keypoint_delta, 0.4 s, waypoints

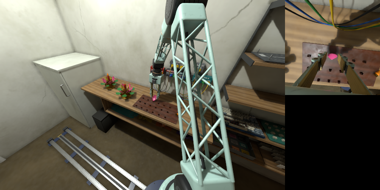R 129 610 802, -1 100 -6, 86 -2 -51, 52. Base. Head -20 37. Camera 682, 0 60 80, 100 0 0

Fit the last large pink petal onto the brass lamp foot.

R500514499500500501500500501 B500500500
